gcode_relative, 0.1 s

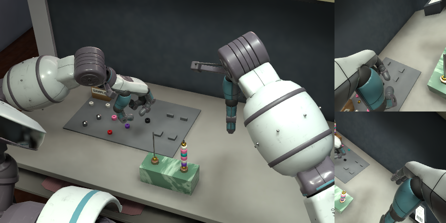R 590 -403 306, 0 0 -100, 100 0 0, 119, tips 21 -14 152, 30 130 154, 6 130 155. L 713 -88 124, 1 -1 -100, -80 61 -1, 8, tips 24 -38 133, 26 -78 135, 9 -54 92. Base. Camera -406 -519 1071, 76 22 -61, 26 -96 -3

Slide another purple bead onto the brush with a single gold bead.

T2 G91 G1 X15.3 Y12.9 Z-11.9 A0.0 B0.2 C0.4 S7.6
